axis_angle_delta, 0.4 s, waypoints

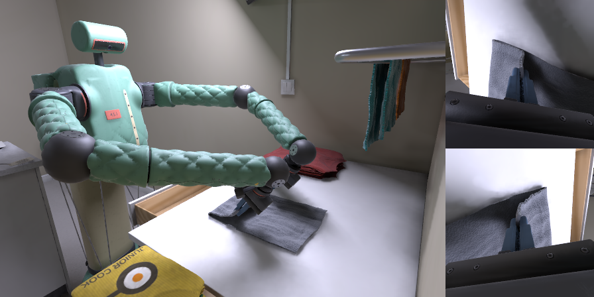R 803 -105 849, -59 11 -80, -79 14 60, 4. L 839 96 851, -59 10 -80, 79 -15 -60, 3. Base. Camera 1134 -758 1285, -48 83 -29, 87 49 -4

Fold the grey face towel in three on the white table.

right position: 1.3 -0.2 -1.6; rotation: 0.16 0.99 0.01 3.0; gripper: 0.5
left position: 1.3 -0.3 -1.6; rotation: 0.24 0.97 -0.02 3.0; gripper: 0.0
base: 0.0 0.0 0.0
